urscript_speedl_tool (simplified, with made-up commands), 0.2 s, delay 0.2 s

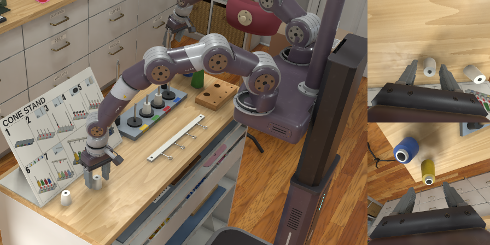R 45 1055 2059, -19 96 18, -66 0 -75, 70. L -177 1179 1277, -1 100 -1, -72 -1 -69, 56. Base. Camera 1188, 5 59 81, 100 -9 0

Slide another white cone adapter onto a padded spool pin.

right: speedl(in_tool([0.000, 0.000, 0.000, 0.00, 0.00, 0.00]), a=5)
right: rq_move(64)
left: speedl(in_tool([0.000, 0.000, 0.000, 0.00, 0.00, 0.00]), a=5)
left: rq_move(181)
set_base([0.000, 0.000, 0.00])
